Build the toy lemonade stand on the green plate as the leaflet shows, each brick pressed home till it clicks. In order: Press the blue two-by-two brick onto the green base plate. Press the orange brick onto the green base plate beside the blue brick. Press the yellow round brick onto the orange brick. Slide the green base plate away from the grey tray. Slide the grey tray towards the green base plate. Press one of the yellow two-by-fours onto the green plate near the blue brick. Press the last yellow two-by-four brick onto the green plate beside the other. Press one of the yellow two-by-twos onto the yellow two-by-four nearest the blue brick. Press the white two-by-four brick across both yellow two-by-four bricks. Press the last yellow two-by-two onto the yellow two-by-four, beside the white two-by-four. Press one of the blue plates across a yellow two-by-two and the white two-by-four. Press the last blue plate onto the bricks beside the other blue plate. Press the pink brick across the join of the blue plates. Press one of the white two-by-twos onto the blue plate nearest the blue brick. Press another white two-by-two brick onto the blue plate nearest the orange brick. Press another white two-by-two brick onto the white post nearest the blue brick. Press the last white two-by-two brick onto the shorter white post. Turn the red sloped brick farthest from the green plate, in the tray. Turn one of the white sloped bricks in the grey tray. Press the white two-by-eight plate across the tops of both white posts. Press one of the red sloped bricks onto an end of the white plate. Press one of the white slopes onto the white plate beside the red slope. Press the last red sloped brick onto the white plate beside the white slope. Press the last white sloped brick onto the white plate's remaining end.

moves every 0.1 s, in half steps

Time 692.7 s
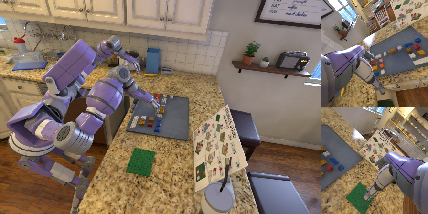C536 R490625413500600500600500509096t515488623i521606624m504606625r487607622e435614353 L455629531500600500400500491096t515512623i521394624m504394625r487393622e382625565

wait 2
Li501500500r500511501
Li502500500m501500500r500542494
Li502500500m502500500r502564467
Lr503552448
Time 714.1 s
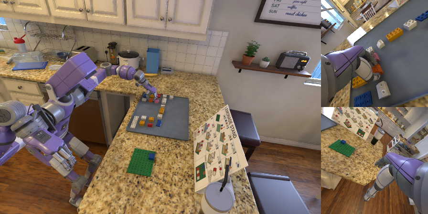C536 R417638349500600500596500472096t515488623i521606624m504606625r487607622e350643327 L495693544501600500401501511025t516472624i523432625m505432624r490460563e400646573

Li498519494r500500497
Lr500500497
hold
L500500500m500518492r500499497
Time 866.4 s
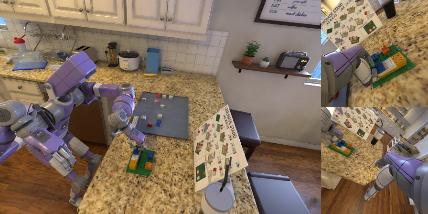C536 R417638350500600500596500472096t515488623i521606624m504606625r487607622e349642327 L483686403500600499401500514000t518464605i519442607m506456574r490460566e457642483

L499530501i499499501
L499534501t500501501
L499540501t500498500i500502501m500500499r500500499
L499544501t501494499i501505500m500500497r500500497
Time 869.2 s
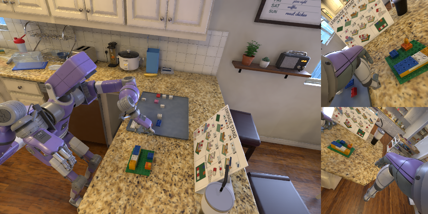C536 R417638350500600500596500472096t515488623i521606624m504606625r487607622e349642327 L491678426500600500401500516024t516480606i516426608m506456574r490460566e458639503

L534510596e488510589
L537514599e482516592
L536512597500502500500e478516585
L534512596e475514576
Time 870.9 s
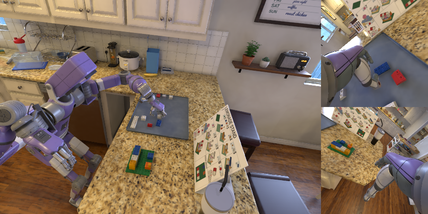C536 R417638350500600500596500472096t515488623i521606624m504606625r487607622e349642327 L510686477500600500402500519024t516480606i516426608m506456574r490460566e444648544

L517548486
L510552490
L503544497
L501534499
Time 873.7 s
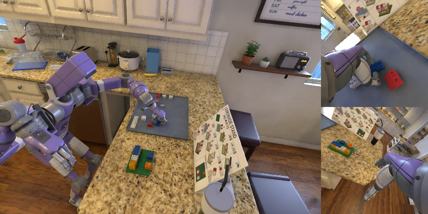C536 R417638350500600500596500472096t515488623i521606624m504606625r487607622e349642327 L513699475500600499402500518015t517475606i518432607m507456564r490459557e445653542

L500472497m500499499r500498499
L496452487e504474493
L489442472
L480450444500498500500
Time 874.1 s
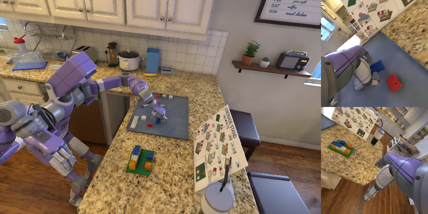C536 R417638350500600500596500472096t515488623i521606624m504606625r487607622e349642327 L512690472500600499402500518016t517475607i518433607m507455563r490457556e446648540

L469464418499498501500
L466478407497498500500
L464484403e529484436
L464486403499500501500e527482433
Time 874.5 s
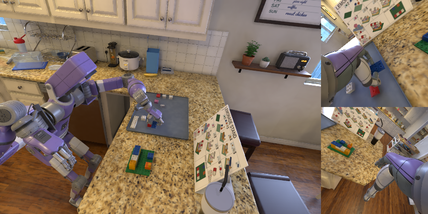C536 R417638350500600500596500472096t515488623i521606624m504606625r487607622e349642327 L505685455500600498401500517016t518475607i518433607m507455563r490457556e453645527

L464488403497500503500e525486426
L463488401496498501500e522490421
L463488401e518486416
L466492404497498500500e512488417
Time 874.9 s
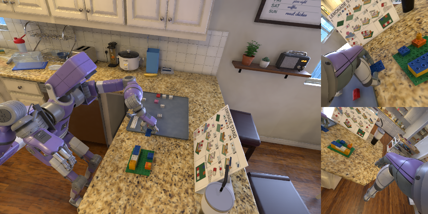C536 R417638350500600500596500472096t515488623i521606624m504606625r487607622e349642327 L496682430499600496401500516016t518475607i518433607m507455563r490457556e457642510

L463496401e508492415
L463498401497500500500e504494411
L463500401497500500500e497496410
L464500403497498500500e493496411
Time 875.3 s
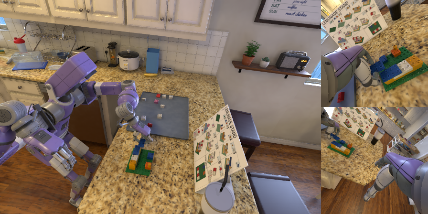C536 R417638350500600500596500472096t515488623i521606624m504606625r487607622e349642327 L488681409498600494401499515016t518475607i518433607m507455563r490457556e458641491

L466500410497498500500e487496414
L471502424497500500500
L476504436
L483514452497500500500
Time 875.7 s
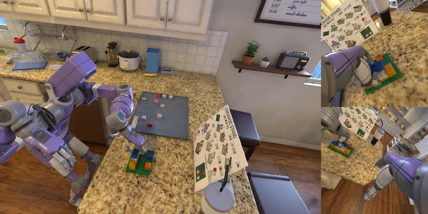C536 R417638350500600500596500472096t515488623i521606624m504606625r487607622e349642327 L481682391498600493401499514016t518475607i518433607m507455563r490457556e455640474

L490520470
L496516487
L497506497499500499500
hold
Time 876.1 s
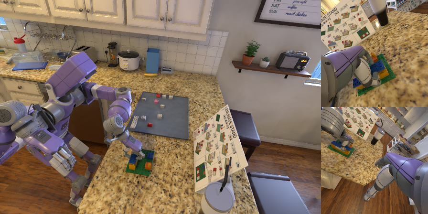C536 R417638350500600500596500472096t515488623i521606624m504606625r487607622e349642327 L480685387498600492401500514016t518475607i518433607m507455563r490457556e454642470

hold
L500510500500500506500
L500518503499500510500
L500520503
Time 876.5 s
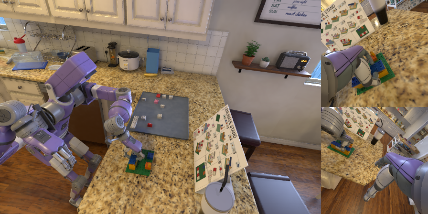C536 R417638349500600500596500472096t515488623i521606624m504606625r487607622e349642327 L480686387495599491401496514016t518475607i518433607m507455563r490457556e454644471

L500514503t500491496i501509497
L501510501
hold
L503506503
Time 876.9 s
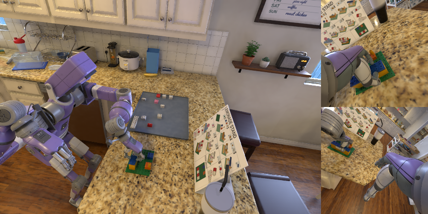C536 R417638350500600500596500472096t515488623i521606624m504606625r487607622e349642327 L480688388494599491401496514016t518475607i518433608m507455563r490457556e455645471

L504504501
L504504501501500501500
L504506501
L503506500
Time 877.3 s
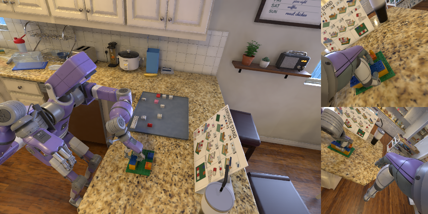C536 R417638350500600500596500472096t515488623i521606624m504606625r487607622e349642327 L480688388494599491401495514016t518475607i517433608m507455563r490457556e455645471

L501508501500500500500
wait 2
L501504501t500493498i501507498
L501500501t500498499i500503499
L501498501t500501500i500499500
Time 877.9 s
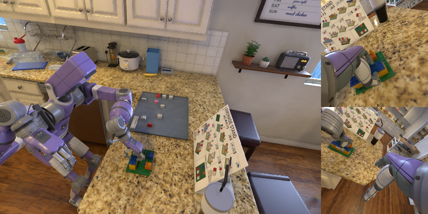C536 R417638350500600500596500472096t515488623i521606624m504606625r487607622e349642327 L480688388494599491401495514016t518475607i517433608m507455563r490457556e455645472

L500494500501500499500t500502500
L501482499510500493500t500503500i500498500
L500474497517500489500t500503500i500497500e486466472
L500480497514500491500t499503500i499496500m500501504r500502504
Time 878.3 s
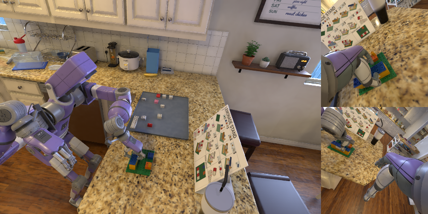C536 R417638350500600500596500472096t515488623i521606624m504606625r487607622e349642327 L481685388498600498401499514020t518478607i517430608m507455563r490457556e453641468

Lm500502507r500503506
Lm500501509r500503507
Li500499500r500501506
Lt500497500i500503500m500499505r500500505
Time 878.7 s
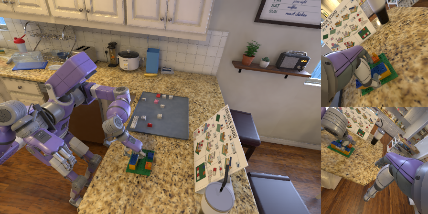C536 R417638350500600500596500472096t515488623i521606624m504606625r487607622e349642327 L481684388500600501401500514022t517480607i517427608m507457572r490460563e452640467

Lt501491500i501509500
Lt501488500i502512500
Li501511500
Lt500494500i501505500
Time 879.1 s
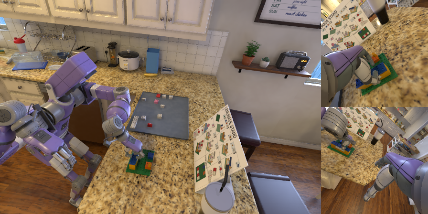C536 R417638350500600500596500472096t515488623i521606624m504606625r487607622e349642327 L481684388500600500401500514009t518470607i518437608m507456574r490460566e452640467

Lt500496500i500503500
Lt499505499i500502499
Lt500503498i501505498m500500498r500500498
Lt500499500i500501500m499500500r500501500
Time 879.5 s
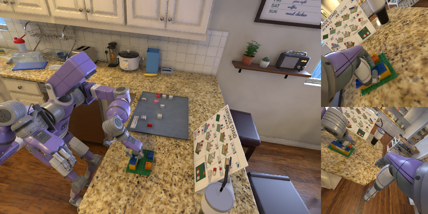C536 R417638350500600500596500472096t515488623i521606624m504606625r487607622e349642327 L481684388500600500401500514005t517469606i518442607m507456574r490460566e452640467

Lt500497501i500499501r500500501
Lt500497501m500500501r500500501
Lt500499499i500501499
Lt500498500i500499500
L500502500t500499500
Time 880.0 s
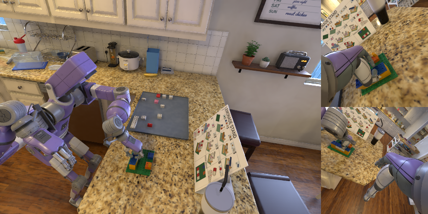C536 R417638350500600500596500472096t515488623i521606624m504606625r487607622e349642327 L481684388500600500401500514001t517466606i519442607m506456574r490460566e452640467

hold
hold
hold
L500502500
L500504500
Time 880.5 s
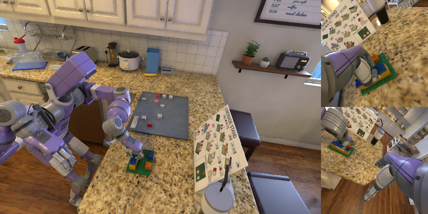C536 R417638350500600500596500472096t515488623i521606624m504606625r487607622e349642327 L481685388500600500401500514001t518465606i519441608m506456574r490460566e452640467

L500506500
L500508500
L500512500
L500514500
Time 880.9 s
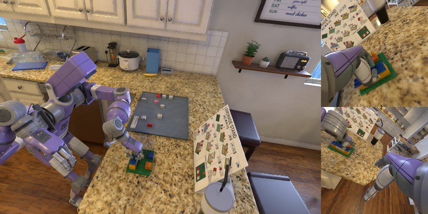C536 R417638350500600500596500472096t515488623i521606624m504606625r487607622e349642327 L481686388500600500401500514001t518465606i519441607m506456574r490460566e453641467

L499520501
L499524501
L500530500t500498499i500502500m500500499r500500499
L500536500t501495498i501505499m500500497r500500497
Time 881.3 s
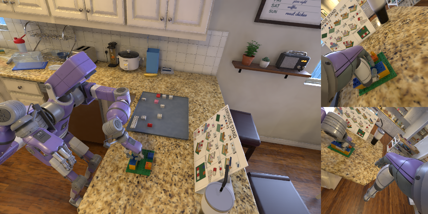C536 R417638350500600500596500472096t515488623i521606624m504606625r487607622e349642327 L481687388501600499401501514000t518464604i519442605m506456574r490460566e453642467

L500538500t501492497i501507498
L499542501t501493499m500500497r500500497
Lm500500497r500500497
Li500503504m500500497
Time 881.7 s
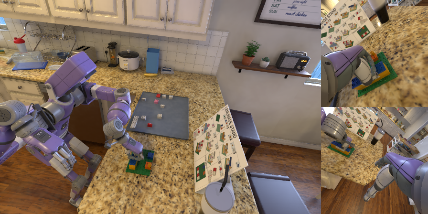C536 R417638350500600500596500472096t515488623i521606624m504606625r487607622e349642327 L481688388501600499401501514000t518458601i520445601m506456569r490460562e453643468

Lm500500497r500500497
hold
L493530499i500503503m500500498r500500498
L493516499t499501502i499501503m500501500r500500501
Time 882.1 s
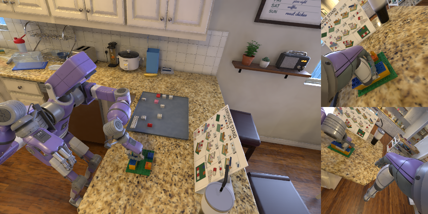C536 R417638350500600500596500472096t515488623i521606624m504606625r487607622e349642327 L481688388501600499401501514000t519458601i520445601m507456567r490460559e453643468

L493498499t499506504i499497505m500501504r500500504
L494486500t499509505i498494506m500500507r500501506
L497476500t499509504i498493505r500500505
L500470500t500505502
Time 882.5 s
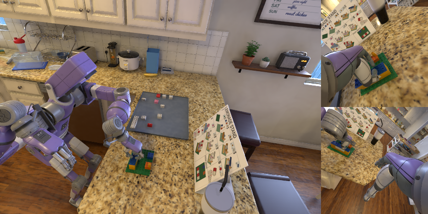C536 R417638350500600500596500472096t515488623i521606624m504606625r487607622e349642327 L480684388500600500401500514004t517466606i518439608m507456573r490460565e453642467

L500472500i500499500m500500502
L500474500r500500501e496480499
L500476500
L500486500
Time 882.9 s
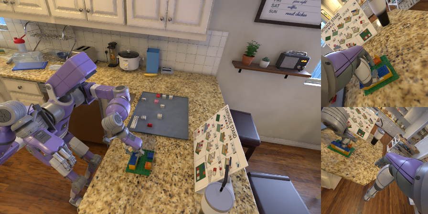C536 R417638350500600500596500472096t515488623i521606624m504606625r487607622e349642327 L480679388500600500401500514005t518468607i518439608m507457574r490460566e452638467

hold
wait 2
Lt500503504i499496505m499500504
Lt500515514i498482516m499496521
Lt500530517i502466517m498475542
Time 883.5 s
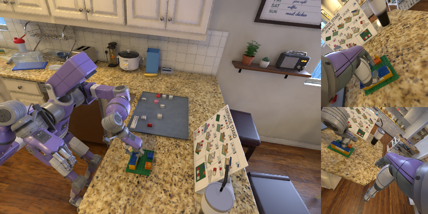C536 R417638350500600500596500472096t515488623i521606624m504606625r487607622e349642327 L480679388500600500401500514012t518472612i517433615m506457581r490460566e452638467

Lt499538512i505464510m499451545
Lt498529504i505475501m499443528
Lt498516499i505490499m502465509
Lt498506498i503496499m502480500
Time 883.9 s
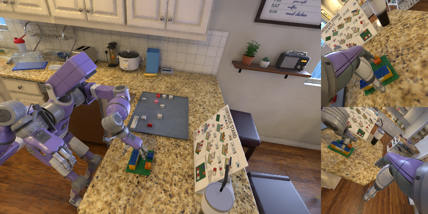C536 R417638350500600500596500472096t515488623i521606624m504606625r487607622e349642327 L480679388500600500401500514093t516509624i521396625m504405626r490460566e452638467

Lt499502499
L500498503t499497501i500504501m501503500
L503496517t500491501i500510501m500511499
L506494534t500486502i500512501m500511500
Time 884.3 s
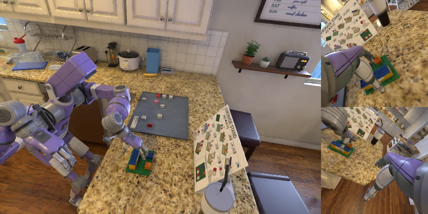C536 R417638349500600500596500472096t515488623i521606624m504606625r487607622e349642327 L481678389500600501401500514093t515508624i524400626m506401626r490460566e452637468

L509496557t500487501i500511500m500511500
L512498576t500489500i500510500m500512500
L515500590t500491500i500511500m500512500e519496592
L516500600501502501500t500491500i500510500m500512500
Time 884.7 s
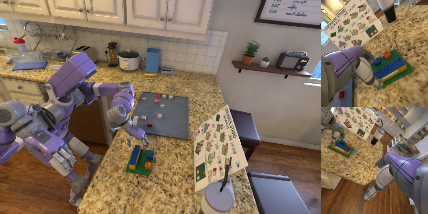C536 R417638350500600500596500472096t515488623i521606624m504606625r487607622e349643327 L483678405500600500401500514063t515493625i524414626m506415625r490460566e457637484

L516498606t500491500i500511500m500511500
L516498609t500491500i500504500m500505500
L516502606t500493500i500505500m500504500e493508606
L516502606t500499499i500503499m500503499r500500499e485506606
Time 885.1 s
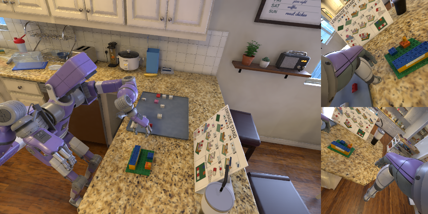C536 R417638350500600500596500473096t515488623i521606624m504606625r487607622e349642327 L487678429500600500401500515044t515483625i524423626m506425625r490460566e457639508

L516500609500502500500t500500499i500503500m500501500r500499500e476504603
L516500606t500497500i500502500m500501500r500499500
L516500606t501490499i500504500m500503500r500500498
L516502606t500499500i500501500m500501500r500501500
